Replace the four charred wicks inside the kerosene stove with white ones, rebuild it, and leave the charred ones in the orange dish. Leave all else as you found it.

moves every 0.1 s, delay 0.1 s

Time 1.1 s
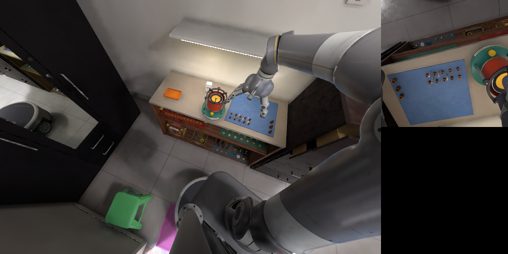C561 R570631352500600500423500563153t500408676i530590678m500590678r470590678e561525261

hold
B502500504
B508500515
B516500530
B524501545
R499501501 B530502556
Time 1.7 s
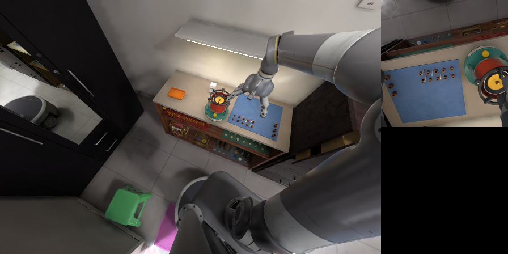C561 R570631352500600500423500563153t500408676i530590678m500590678r470590678e561525261

B534502563
B536502566
R500500500 B537502569
B537502568
B534502563
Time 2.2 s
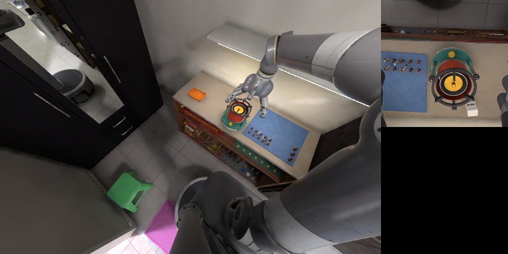C561 R570631352500600500423500563153t500408676i530590678m500590678r470590678e561525261

B529502554
R500499499 B523501542
B516501528
B508501515
R501499499
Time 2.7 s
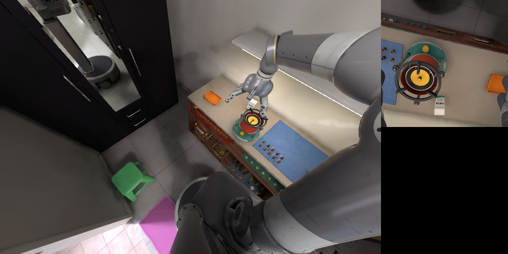C561 R570631352500600500423500563153t500408676i530590678m500590678r470590678e561526260

hold
R501500499
hold
hold
R501500500t500501500i500499500m500499500r500499500 B500500500
R506503501500499500500t500509500i500491500m500491500r500491500
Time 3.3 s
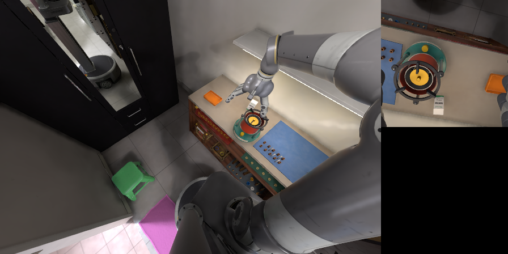C561 R570631352500600500423500563153t500408676i530590678m500590678r470590678e561525261

R513507503500498500500t500512500i500488500m500488500r500488500
R522512505500495500500t500511499i500489499m500489499r500489499
R530516507500492500500t500508499i500490499m500490499r500490499
R537520508500490500500t500507500i500489500m500489500r500489500
R540522509500488500500t500506500i500489500m500489500r500489500
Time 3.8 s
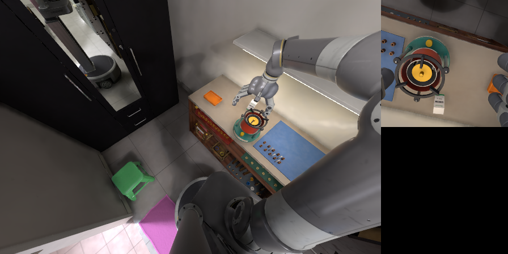C561 R582637355500600500417500555128t500422676i530573678m500573678r470573678e568529267

R541523509501488500500t500507500i500495500m500495500r500495500
R541524509501488500500t500507499i500496500m500496500r500496500
R540525509501488499500t500502500i500499500m500499500r500499500
R538527509500488499500t500504501i500494500m500494500r500494500
R531527507500490500500t500501500i500499500m500499500r500499500
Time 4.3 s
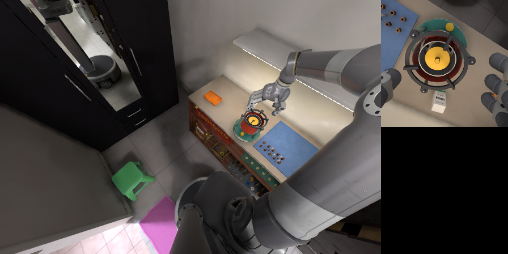C561 R604651360500600500406500534112t500429676i530565678m500565678r470565678e581538277

R523525506501493500500t500507500i500497500m500497500r500497500
R512520503t500503499i500502500m500502500r500502500
R503514501
R500507500
hold
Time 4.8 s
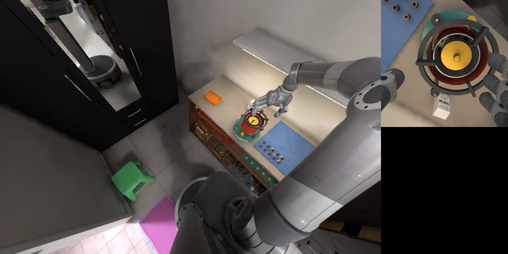C561 R613662362499600500403499526107t500434676i530564678m500564678r470564678e587543281

R500500499
hold
R500501500
R500506500
R500513499
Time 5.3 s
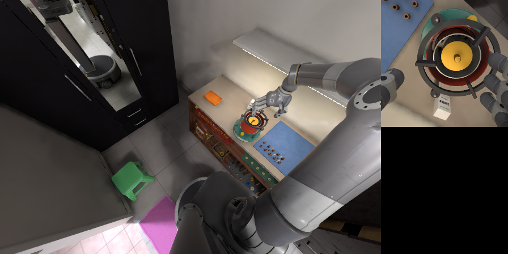C561 R613663362500600500403500526107t500434676i530564678m500564678r470564678e587543281

R500522499
R501527500
R501523500
R500515500
R499506500
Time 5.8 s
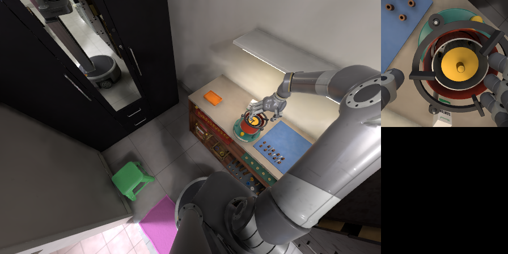C561 R613675362500600500403500526107t500434676i530564678m500564678r470564678e590548285

R500502500
hold
hold
Rt500504500i500496500m500496500r500496500
Rt500507500i500497500m500497500r500497500
Rt500504500
